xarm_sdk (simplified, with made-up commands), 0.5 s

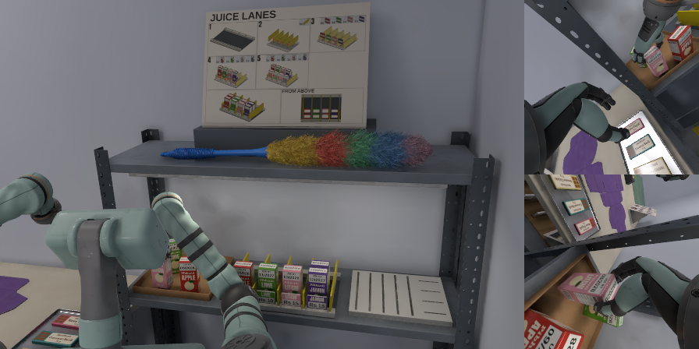R 613 31 99, 43 -19 -88, 32 95 -6, 43, tips 13 11 104, 18 66 105, 4 66 105. L 492 209 187, 0 0 -100, -99 13 0, 48, tips 12 -9 104, 17 -70 105, 4 -70 105. Base. Camera -478 -273 648, 96 1 -29, -1 -100 -4
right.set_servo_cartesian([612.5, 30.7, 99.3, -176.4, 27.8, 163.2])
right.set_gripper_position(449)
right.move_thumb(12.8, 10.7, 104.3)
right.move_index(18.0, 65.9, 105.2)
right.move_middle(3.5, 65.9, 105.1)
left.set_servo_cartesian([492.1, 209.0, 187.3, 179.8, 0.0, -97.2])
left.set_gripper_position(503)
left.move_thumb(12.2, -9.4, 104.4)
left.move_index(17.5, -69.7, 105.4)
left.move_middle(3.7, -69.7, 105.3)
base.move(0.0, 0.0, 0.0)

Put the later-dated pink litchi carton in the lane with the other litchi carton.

right.set_servo_cartesian([592.4, 15.0, 164.5, -181.3, 37.2, 161.3])
right.set_gripper_position(291)
right.move_thumb(13.8, 33.3, 99.6)
right.move_index(17.6, 50.5, 102.2)
right.move_middle(3.6, 56.5, 103.0)
left.set_servo_cartesian([491.7, 209.0, 187.4, 179.8, 0.0, -97.2])
left.set_gripper_position(504)
left.move_thumb(12.3, -9.2, 104.4)
left.move_index(17.4, -69.8, 105.4)
base.move(0.1, 0.0, 0.0)
